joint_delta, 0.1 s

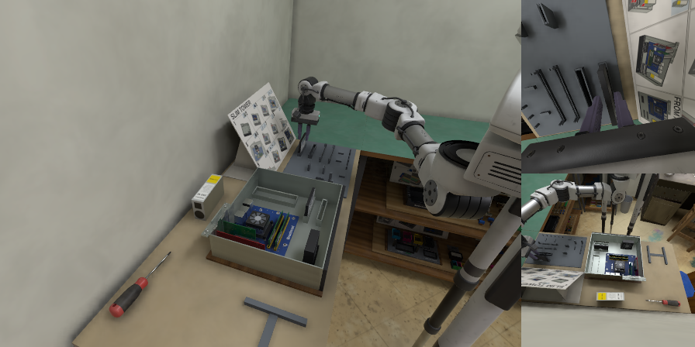R joints 54 97 -90 60 -85 93 -106, 841 -270 71, 1 0 -100, 93 37 1, 22. Torso joints 556. Base. Camera 228 666 623, 56 -61 -56, -73 -68 0

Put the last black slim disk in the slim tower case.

R501493496503496493501500 B500500500
